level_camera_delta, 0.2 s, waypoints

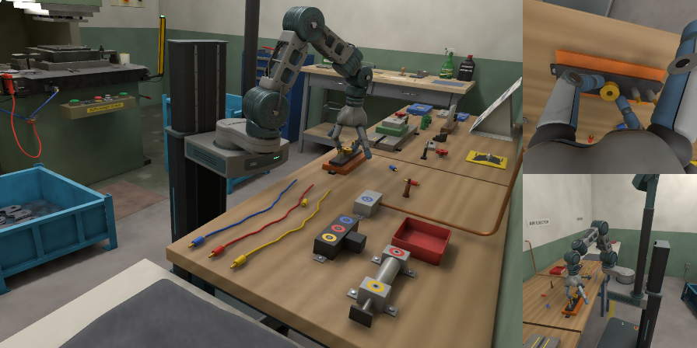R 339 428 1294, 0 100 1, 93 0 37, 35, tips 0 -26 158, 125 0 137, 0 28 157, -124 0 138. Base. Camera 492, 2 39 92, 100 -5 0

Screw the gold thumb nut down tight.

R500500500500552500465t500517491i495500505m500471486r505500504 B500500500
